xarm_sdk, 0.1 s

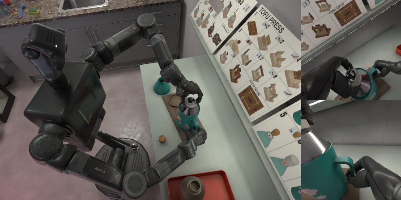R 553 112 895, -24 67 -71, 94 34 0, 0, tips 15 42 124, 24 50 125, 6 50 125, -10 41 61, -22 40 56. L 509 179 1074, 4 -13 -99, -95 -30 0, 53, tips 16 -12 124, 24 -79 125, 7 -80 125, -10 -43 56, -22 -42 51. Base. Camera 445 -368 1849, -15 56 -82, 98 17 -7
right.set_servo_cartesian([552.9, 112.1, 895.4, 179.9, -45.1, 110.2])
right.set_gripper_position(0)
right.move_thumb(14.9, 42.1, 124.3)
right.move_index(24.0, 50.3, 125.5)
right.move_middle(6.0, 50.4, 125.3)
right.move_ring(-10.0, 40.7, 61.3)
right.move_little(-21.7, 39.6, 55.6)
left.set_servo_cartesian([508.8, 179.3, 1073.6, -180.0, -8.1, -72.6])
left.set_gripper_position(468)
left.move_thumb(15.5, -11.7, 124.2)
left.move_index(23.8, -79.3, 125.0)
left.move_middle(6.5, -79.9, 125.2)
left.move_ring(-10.2, -42.6, 56.0)
left.move_little(-21.8, -41.8, 51.1)
base.move(0.0, 0.0, 0.0)

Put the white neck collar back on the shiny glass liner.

right.set_servo_cartesian([552.8, 112.0, 895.4, 179.9, -45.1, 110.1])
right.move_thumb(15.0, 45.7, 123.2)
right.move_index(22.8, 48.7, 125.2)
right.move_middle(5.8, 48.2, 124.2)
right.move_ring(-10.3, 40.8, 61.8)
right.move_little(-21.4, 39.6, 55.5)
left.set_servo_cartesian([508.5, 179.7, 1066.4, -179.9, -8.0, -72.5])
left.set_gripper_position(338)
left.move_thumb(15.4, -26.2, 122.6)
left.move_index(23.0, -71.8, 124.2)
left.move_middle(6.5, -71.6, 123.1)
left.move_ring(-10.3, -42.9, 55.7)
left.move_little(-21.4, -41.8, 51.1)
base.move(0.1, -0.1, 0.0)
